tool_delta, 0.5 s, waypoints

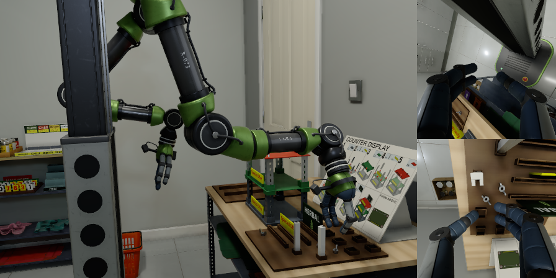R 341 383 941, 0 99 10, -33 -10 94, 26, tips 0 -22 146, 12 21 147, -12 21 147. L -175 311 1186, -9 74 -67, -39 60 70, 32, tips 0 25 145, 12 -24 147, -12 -24 146. Base. Camera 474, 0 14 99, 100 3 0

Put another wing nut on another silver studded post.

R503497565503505486499t500500500i500500500m500500500 L500500500500500500501t500500500i500500499m500500500 B500500500
